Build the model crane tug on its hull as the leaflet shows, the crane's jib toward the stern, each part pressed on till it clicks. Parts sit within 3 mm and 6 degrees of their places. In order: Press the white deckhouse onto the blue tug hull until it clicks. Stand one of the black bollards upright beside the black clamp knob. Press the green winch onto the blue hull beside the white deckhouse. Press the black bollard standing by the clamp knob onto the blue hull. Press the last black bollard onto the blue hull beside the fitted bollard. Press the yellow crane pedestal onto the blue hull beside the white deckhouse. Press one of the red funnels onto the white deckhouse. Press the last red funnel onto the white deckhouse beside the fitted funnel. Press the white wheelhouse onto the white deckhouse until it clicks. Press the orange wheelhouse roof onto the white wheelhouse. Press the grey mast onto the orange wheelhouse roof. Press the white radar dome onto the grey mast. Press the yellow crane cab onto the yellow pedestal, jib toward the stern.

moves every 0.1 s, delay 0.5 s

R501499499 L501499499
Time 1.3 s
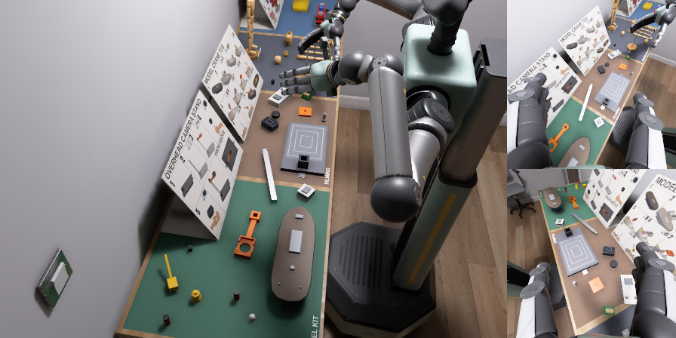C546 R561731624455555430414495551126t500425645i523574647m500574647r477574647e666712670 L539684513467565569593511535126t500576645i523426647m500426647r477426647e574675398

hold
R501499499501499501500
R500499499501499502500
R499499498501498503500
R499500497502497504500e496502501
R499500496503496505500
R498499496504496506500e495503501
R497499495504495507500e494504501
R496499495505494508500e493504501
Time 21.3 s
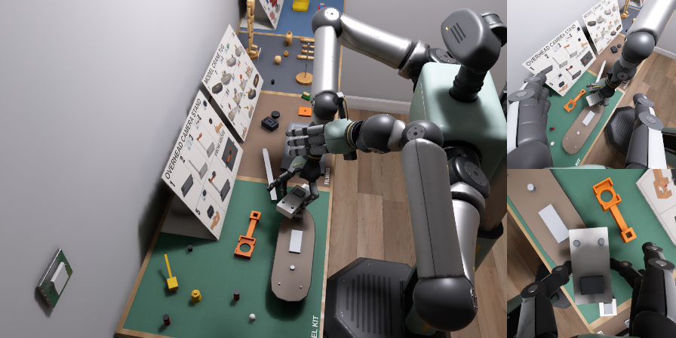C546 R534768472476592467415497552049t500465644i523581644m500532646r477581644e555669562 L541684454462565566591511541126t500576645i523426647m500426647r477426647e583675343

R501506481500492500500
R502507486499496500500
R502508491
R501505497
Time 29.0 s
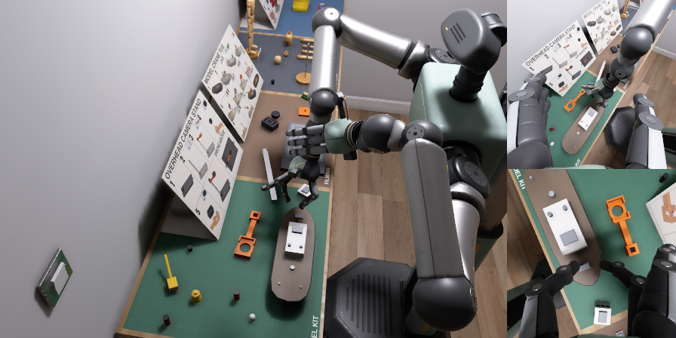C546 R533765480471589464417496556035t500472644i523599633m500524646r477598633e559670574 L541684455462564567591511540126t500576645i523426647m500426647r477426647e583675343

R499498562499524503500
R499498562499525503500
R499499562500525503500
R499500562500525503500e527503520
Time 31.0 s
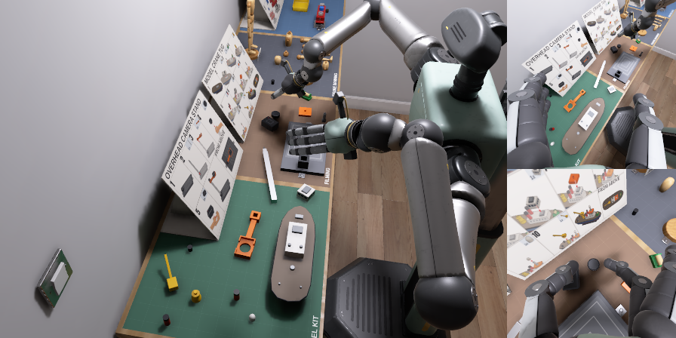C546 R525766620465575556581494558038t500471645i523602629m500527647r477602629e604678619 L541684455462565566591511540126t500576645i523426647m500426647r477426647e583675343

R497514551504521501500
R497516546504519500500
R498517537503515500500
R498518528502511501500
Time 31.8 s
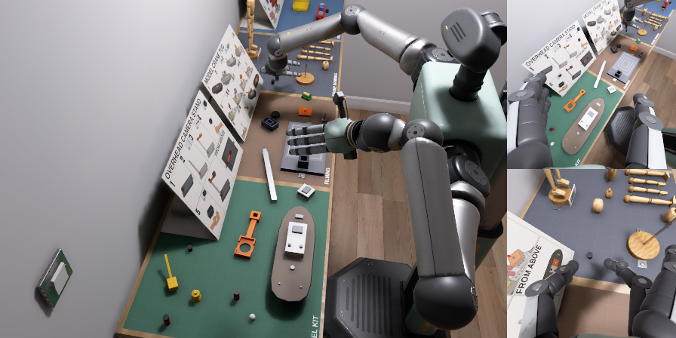C546 R522776665504568573600494500038t500471645i523602629m500527647r477602629e582689607 L541684455462565566591511541126t500576645i523426647m500426647r477426647e583675343

R501507501
hold
hold
hold
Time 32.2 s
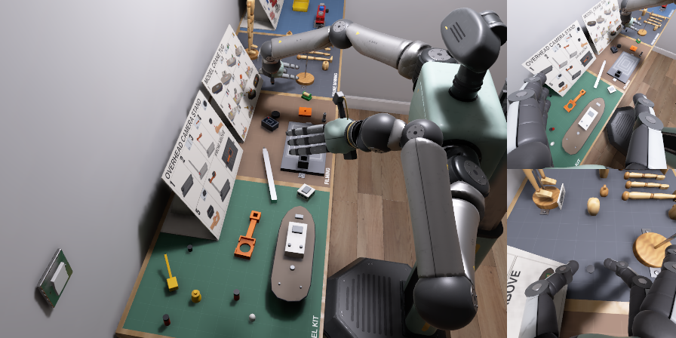C546 R522785672508568573600493495038t500471645i523602629m500527647r477602629e577699602 L541684455462565566591511540126t500576645i523426647m500426647r477426647e583675343

hold
R501499499
R501499498
hold
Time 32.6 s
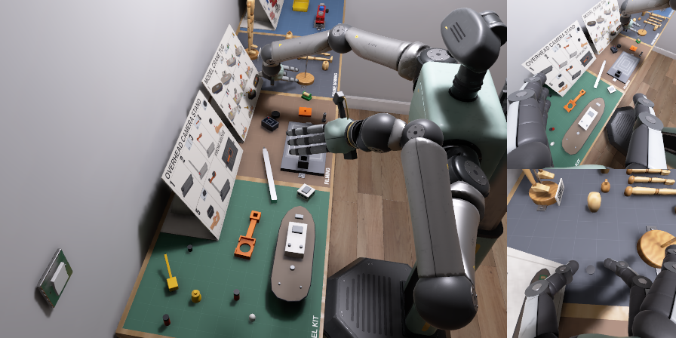C546 R521787672508568573600494495038t500471645i523602629m500527647r477602629e577700602 L541684455462565566591511540126t500576645i523426647m500426647r477426647e583675343

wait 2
R502502499t500503500m500497500
R501506499t500504500m500495500
R501509499t500504500
R501510499t500501500m500498500
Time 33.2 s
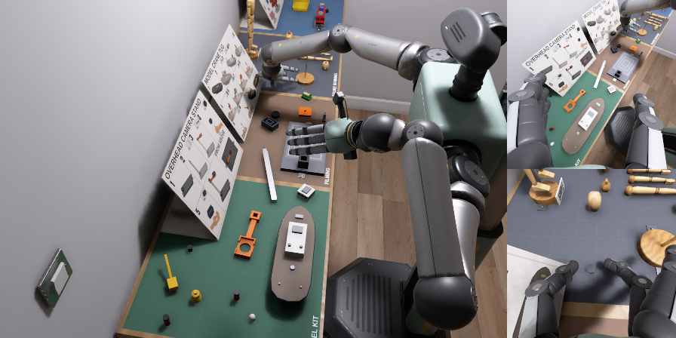C546 R521787672508568573600494495038t500471645i523602629m500527647r477602629e577700602 L541684455462565566591511540126t500576645i523426647m500426647r477426647e583675343

R501508499t500504499i500497502m500493498r500497502
R501505499t500502500i500501500m500499500r500501500
R501502499i500500501m500496499r500500501
Rt500500501i500502499m500502501r500502499
Rt500500501m500502501
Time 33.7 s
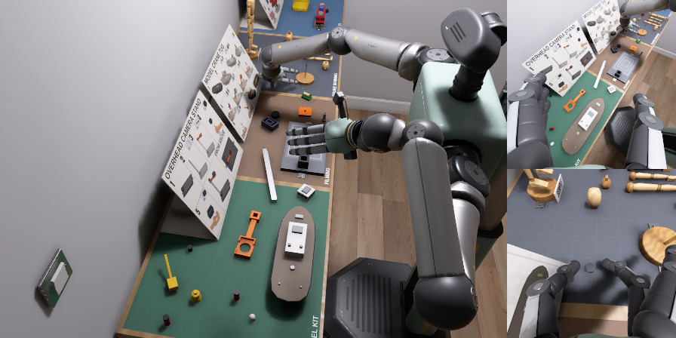C546 R521791672508568573600494495031t500474645i523602629m500523647r477602629e576703600 L541684455462565566591511540126t500576645i523426647m500426647r477426647e583675343

hold
Rt500501500m500499500
Rt500505500m500495500
Rt500506500
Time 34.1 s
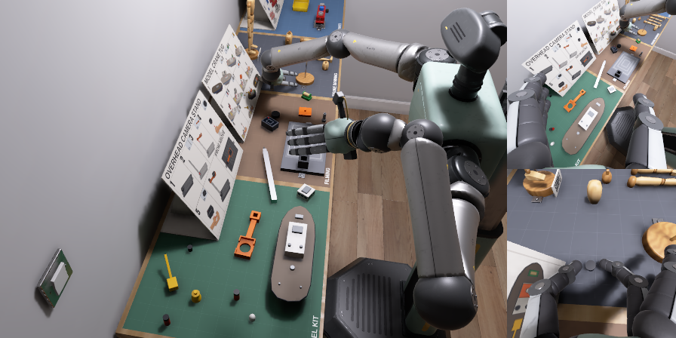C546 R521793672508568573600494495025t500476644i523603629m500520646r477603629e576705600 L541684455462565566591511540126t500576645i523426647m500426647r477426647e583675343

Rm500495500
Rt500505500m500495500
Rt500505500m500495500
Rt500505500m500495500
Rt500501500m500499500
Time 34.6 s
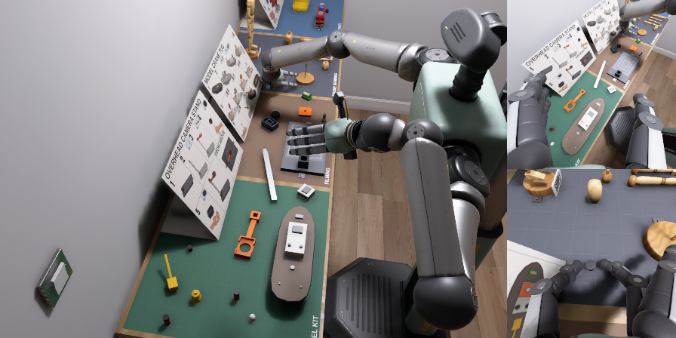C546 R521793672508568573600494495021t500479645i523602629m500518647r477602629e576705600 L541684455462565566591511540126t500576645i523426647m500426647r477426647e583675343

Rt500503498i500499501m500494497r500499501
Rt500506497i500496503m500489495r500496504
Ri500492507r500492507
Rt500507498
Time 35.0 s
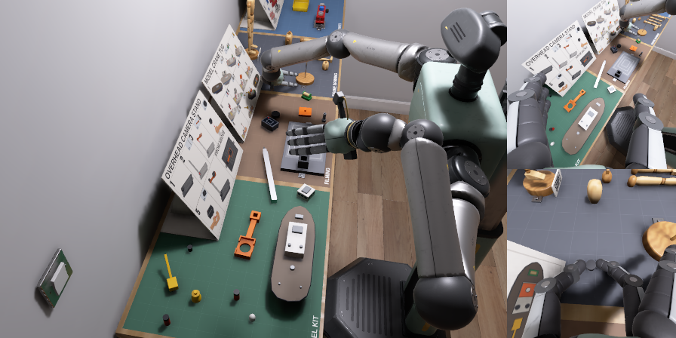C546 R521793672508568573600494495013t500483645i523602629m500514647r477602629e576705600 L541684455462565566591511540126t500576645i523426647m500426647r477426647e583675343

Ri500494505r500493505
Ri500493505r500493505
hold
R501497500i500496503r500493504
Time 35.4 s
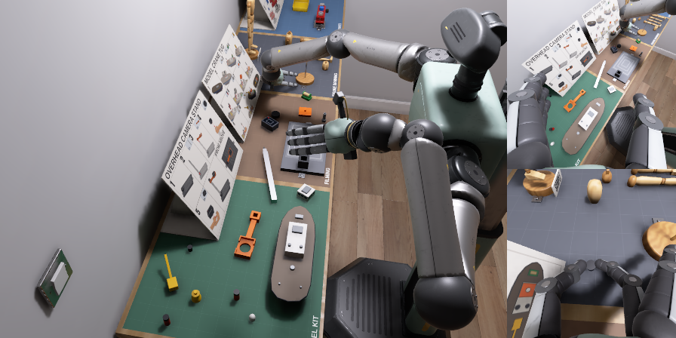C546 R521793672508568573600494495011t500484645i523599632m500513646r477599632e576705600 L541684455462565566591511540126t500576645i523426647m500426647r477426647e583675343

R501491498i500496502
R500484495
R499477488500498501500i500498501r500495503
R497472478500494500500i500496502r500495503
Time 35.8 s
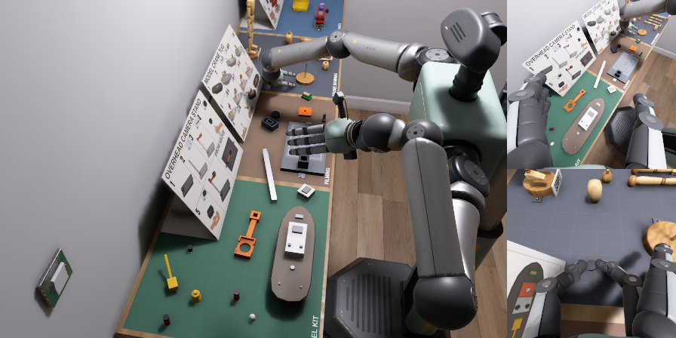C546 R521793672508568573600494495011t500484645i523591639m500513646r477591639e576705600 L541684455462565566591511540126t500576645i523426647m500426647r477426647e583675343

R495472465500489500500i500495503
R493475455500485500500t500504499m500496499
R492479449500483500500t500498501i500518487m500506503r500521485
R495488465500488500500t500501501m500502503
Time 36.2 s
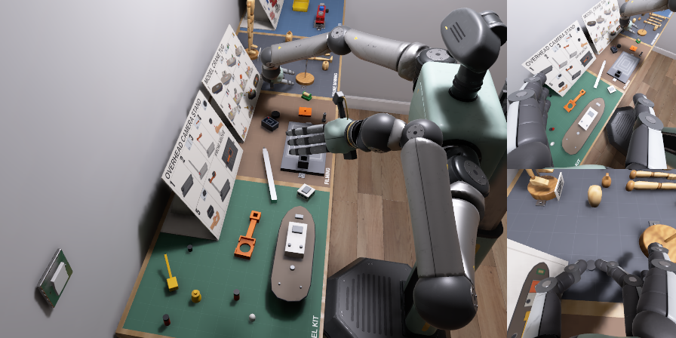C546 R521787669507568573600494497011t500484645i523587641m500513646r477585642e578699603 L541684455462565566591511540126t500576645i523426647m500426647r477426647e583675343

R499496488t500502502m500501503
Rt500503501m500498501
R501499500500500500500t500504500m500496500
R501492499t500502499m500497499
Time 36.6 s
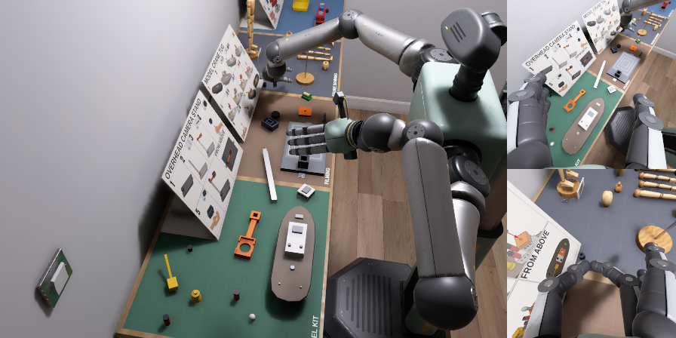C546 R518777651491568573598494517000t500489644i523586642m500505644r477584642e586689610 L542684455462565566591511540126t500576645i523426647m500426647r477426647e583675343

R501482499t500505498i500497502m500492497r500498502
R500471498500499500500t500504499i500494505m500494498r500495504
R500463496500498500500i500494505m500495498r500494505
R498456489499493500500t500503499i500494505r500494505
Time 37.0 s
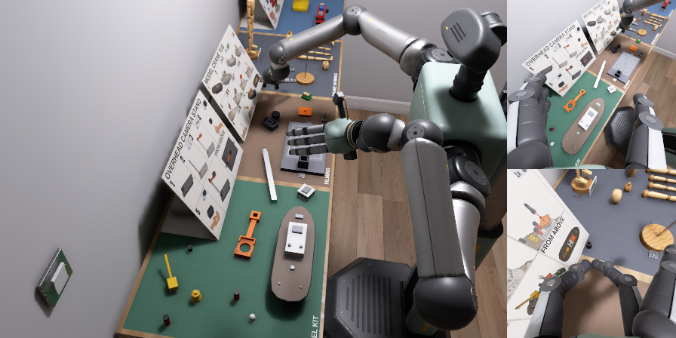C546 R517776648488568573598494521000t500491645i523602630m500507647r477602629e587688610 L541684455462565566591511540126t500576645i523426647m500426647r477426647e583675343

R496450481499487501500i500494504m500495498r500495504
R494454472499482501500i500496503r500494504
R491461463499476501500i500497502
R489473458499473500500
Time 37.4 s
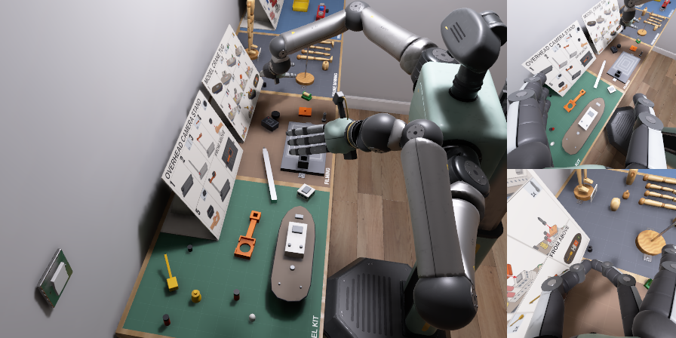C546 R517765647487567573597494523000t500492645i523598633m500506647r477598633e589683612 L541684455462565566591511540126t500576645i523426647m500426647r477426647e583675343

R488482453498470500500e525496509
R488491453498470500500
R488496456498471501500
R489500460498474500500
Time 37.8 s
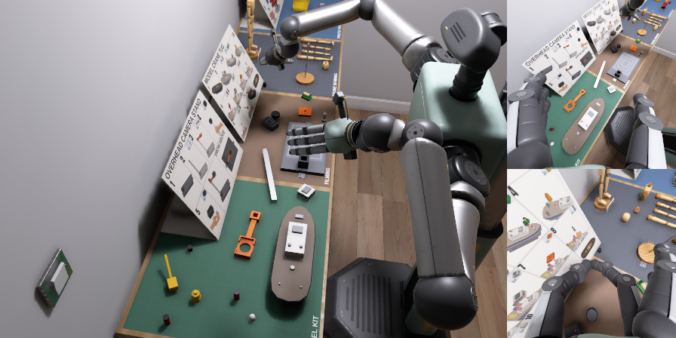C546 R514746636468569565588496548000t500492645i523592637m500506647r477592637e601676617 L542684455462565566591511540126t500576645i523426647m500426647r477426647e583675343

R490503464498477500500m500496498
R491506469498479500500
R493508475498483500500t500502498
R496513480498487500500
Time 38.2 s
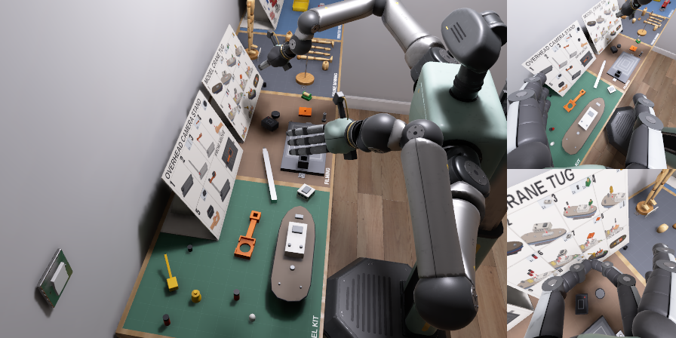C546 R508741615443570544559497581000t500492645i523592638m500506647r477591638e611676621 L541684455462565566591511540126t500576645i523426647m500426647r477426647e583675343

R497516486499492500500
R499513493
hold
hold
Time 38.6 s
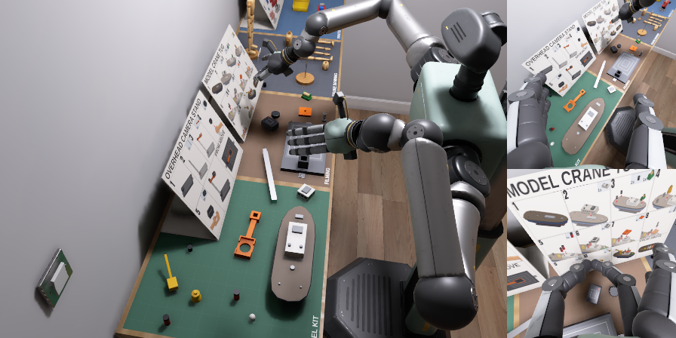C546 R504743601434571523531499595000t500492645i523592638m500506647r477591638e615679622 L541684455462565566591511540126t500576645i523426647m500426647r477426647e583675343

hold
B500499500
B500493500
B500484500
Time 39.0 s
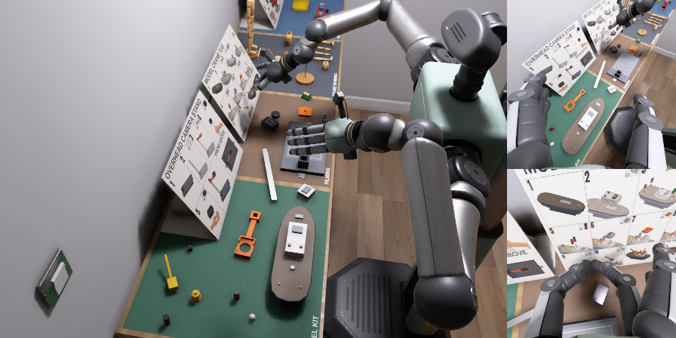C546 R502749597432572518525499597000t500491644i523592638m500506646r477591638e615681622 L541684455462565566591511540126t500576645i523426647m500426647r477426647e583675343

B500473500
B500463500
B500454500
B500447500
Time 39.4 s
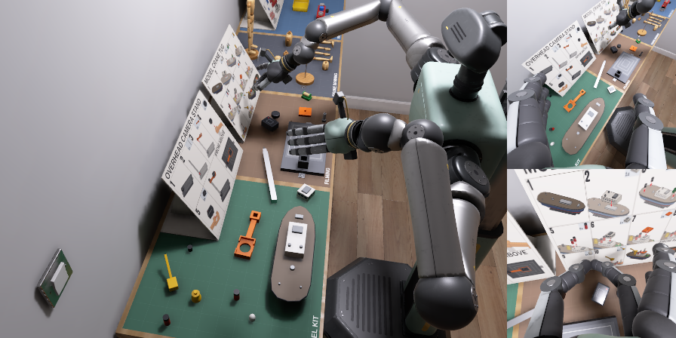C546 R503748597432572518525499597000t500491644i523592638m500506646r477591638e615681623 L542684455462564567591511540126t500576645i523426647m500426647r477426647e583675344

B500442500
R501499499500499500500 B500437500
Rt500502499 B500434500
B500433499
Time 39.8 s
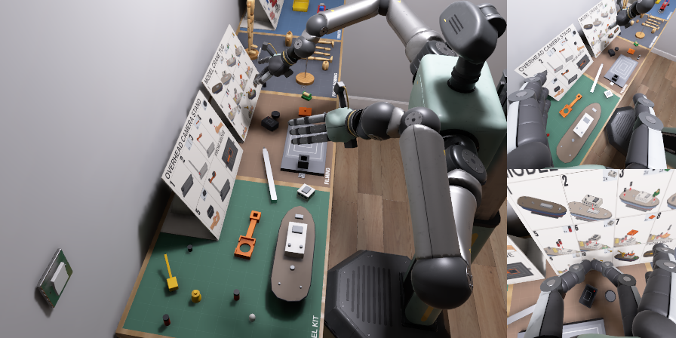C546 R505748612432572518525499597000t500491644i523592638m500506646r477591638e618681638 L544684470462564567591511540126t500576645i523426647m500426647r477426647e585674359

B500433499
B500436500
B500438500
B500443500
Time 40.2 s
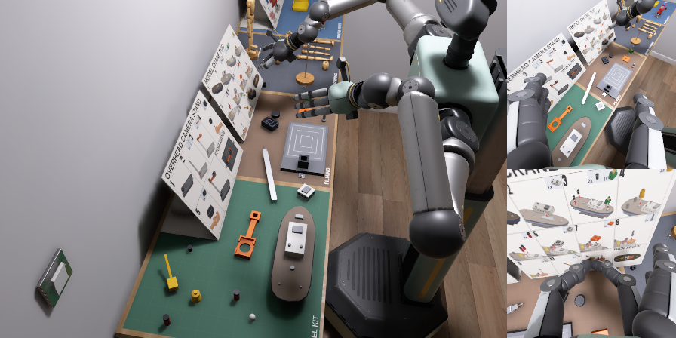C546 R510748639432572517524499597000t500491644i523592638m500506646r477591638e622681665 L548684497462564566591511540126t500576645i523426647m500426647r477426647e590675385

B500448500
B500457500
B500467499
B500475500
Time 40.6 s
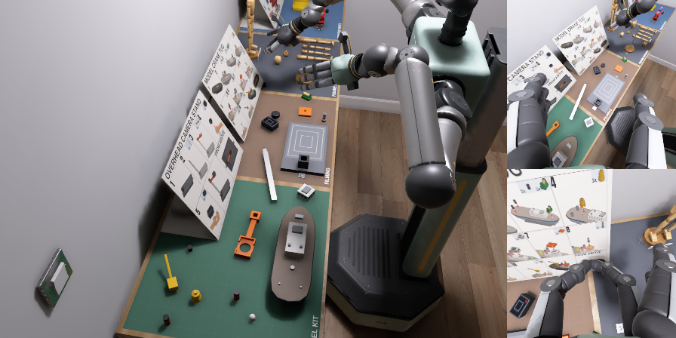C546 R515749671432572517524500597000t500491644i523592638m500505646r477591638e627681693 L554684529462565566591511540126t500576645i523426647m500426647r477426647e595675414

Rm500497498 B500485500
hold
hold
Rm500497499
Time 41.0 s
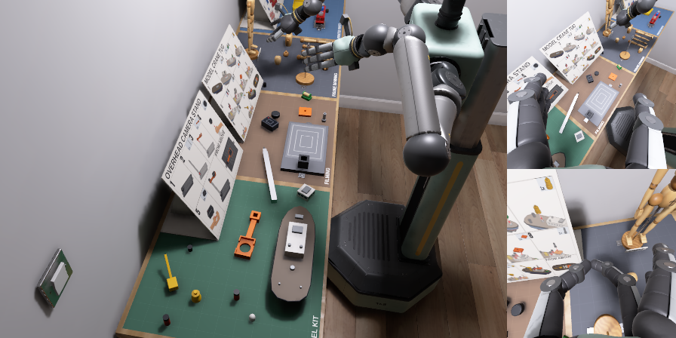C546 R518749688432572517524500597000t500491644i523592638m500505646r477591638e630681712 L556684546462565566591512540126t500576645i523426647m500426647r477426647e598675433

hold
hold
hold
hold
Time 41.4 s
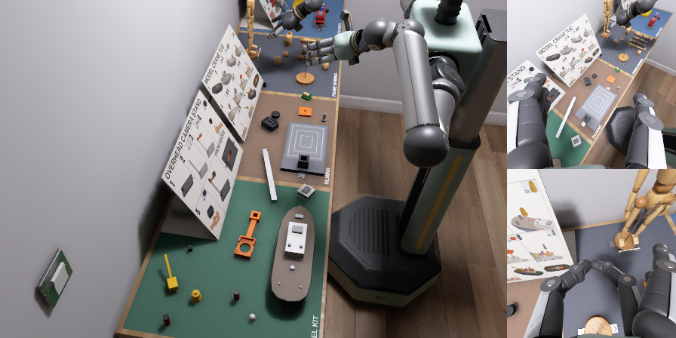C546 R518749691432572517524500597000t500491644i523592638m500506646r477591638e631681716 L557684549462565566591511540126t500576645i523426647m500426647r477426647e599675436

hold
hold
R500490497t500501499m500497499
R499481492500500499500t500494500i500503498m500505500r500504498
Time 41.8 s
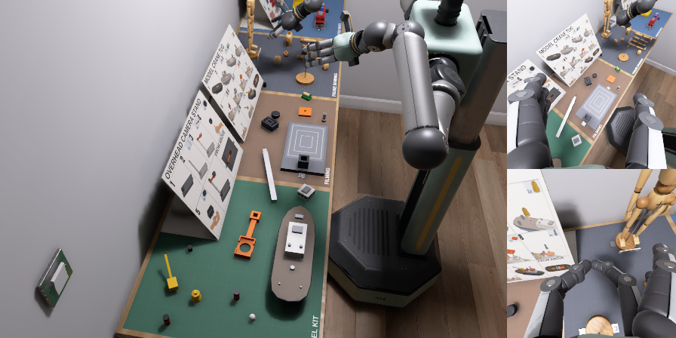C546 R518749691432572517524500597000t500491644i523592638m500506646r477591638e631681716 L557684549462565566591511540126t500576645i523426647m500426647r477426647e598675437

R497480480500500497500t500484501i500508494m500517501r500508494
R493486469500499496500t500480501i500511492m500522501r500510492
R491505463500499494500r500508493
R491525462500499494500
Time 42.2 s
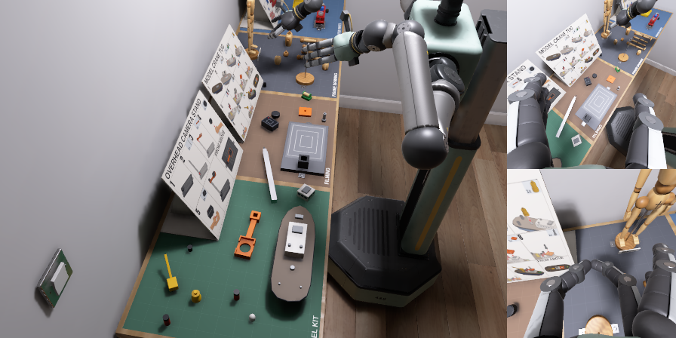C546 R518747690432572517524500597000t500491644i523592638m500506646r477591638e631681716 L557684548462565566591511540126t500576645i523426647m500426647r477426647e598675437

R493541470500500496500e463504484
R496550481500500498500i500502498e472512488
R499550490500499499500
R501548494500499499500t500501500m500499500
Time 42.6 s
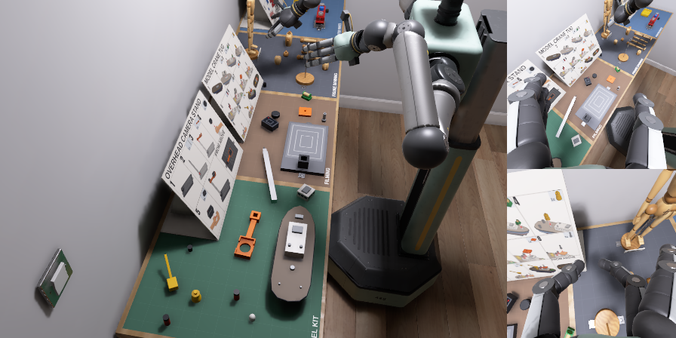C546 R516743679437576517523498597031t500475645i523601630m500524647r477600631e619676711 L557684548462565566591511540126t500576645i523426647m500426647r477426647e598675437

R501540497500500500500
R501536498
R501529499
R501523500
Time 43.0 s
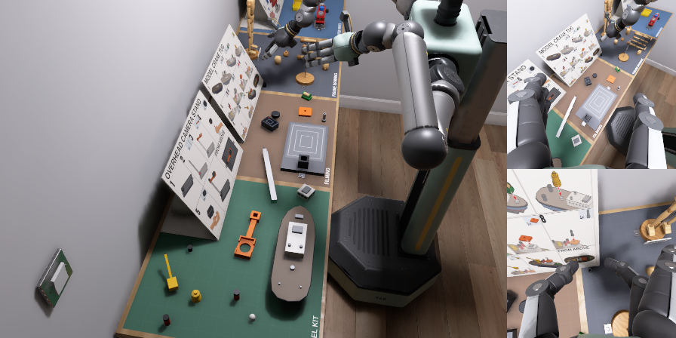C546 R513764669440579517523496597040t500470645i523601631m500528647r477602629e607680706 L557684548462565566591511540126t500576645i523426647m500426647r477426647e598675437

R501517500
R501510500
R501505500
hold
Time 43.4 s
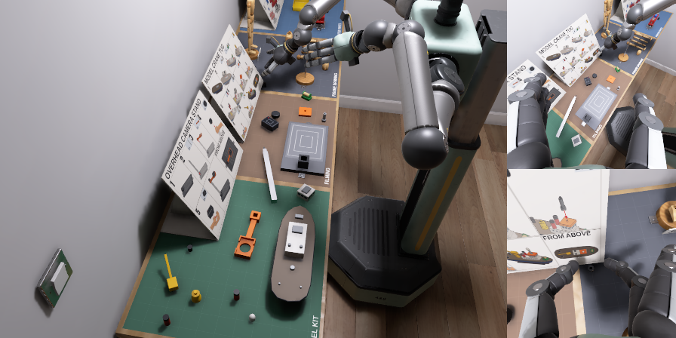C546 R513780668441579517523496597038t500471645i523601631m500527647r477602629e604688705 L557684548462565566591511540126t500576645i523426647m500426647r477426647e598675437

hold
hold
R502504500t500504500i500502498m500495500
R502511499t500503499i500501499m500496499
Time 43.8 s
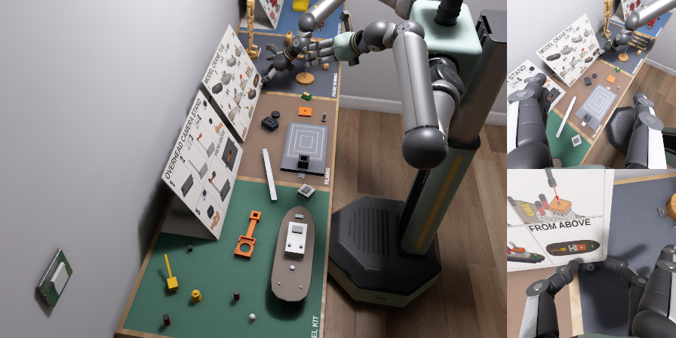C546 R513786668441579517523497597038t500471645i523601631m500527647r477602629e603691704 L557684548462565566591511540126t500576645i523426647m500426647r477426647e598675437

R502516499t500506498i500499500m500491497r500498502
R502518499t500503500i500502498m500498500r500501500
R502515500t500502500m500497500r500500501e495505497
R501509500t500504500i500502499m500494499r500496504
Rt500499500i500504496m500500501r500499500
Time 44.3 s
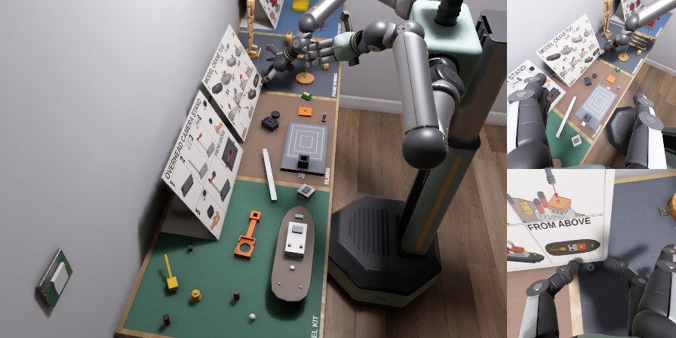C546 R514787668441579517522496597035t500473645i523601631m500525647r477602629e603692704 L557684548462565567591511540126t500576645i523426647m500426647r477426647e598675437

Rt500500501m500502501
Ri500503497r500503497
R501500500t500499501
Rt500501500m500498500
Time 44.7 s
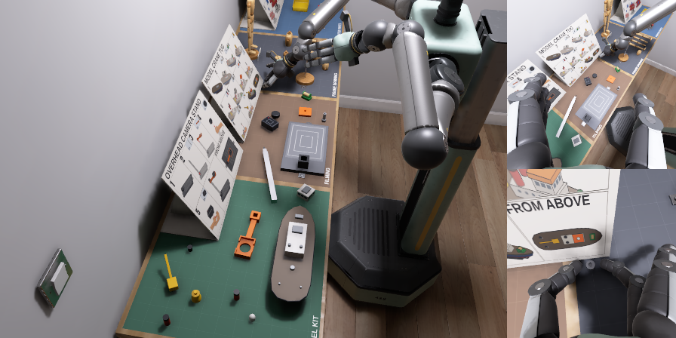C546 R514794668441579517523497597027t500476644i523599632m500521646r477603629e601694703 L557684548462565566591511540126t500576645i523426647m500426647r477426647e598675437

Rt500504500m500494500
Rt500505500
Rt500505500m500494500
Rt500505500m500494500
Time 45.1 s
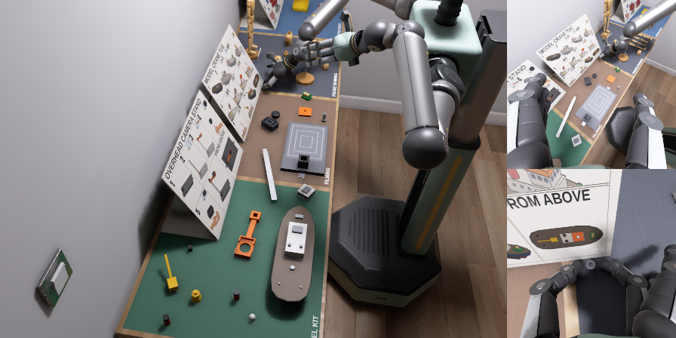C546 R514795668440579516522497597026t500477645i523602629m500521647r477599632e601694703 L557684548462565567591511540126t500576645i523426647m500426647r477426647e598675437

Rt500505500m500494500
Rt500505500m500494500
Rt500505500m500494500
Rt500503499i500499501m500495498
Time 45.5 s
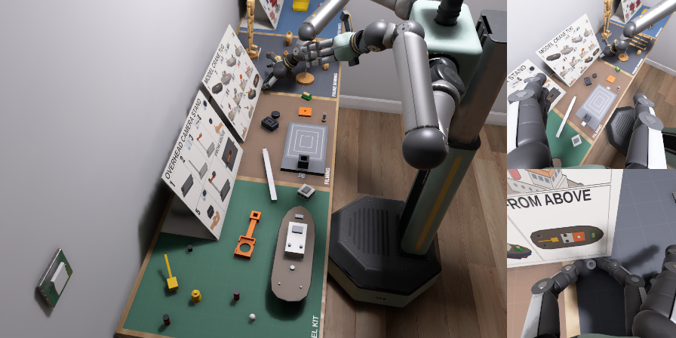C546 R514795667440579516522497597017t500480645i523602629m500516647r477599632e601694703 L557684548462565567591511540126t500576645i523426647m500426647r477426647e598675437

Rt500506497i500496504m500491495r500500499
Ri500494505m500489494r500496503
Rt500508497i500494505m500489495r500494505
Ri500494505r500495504
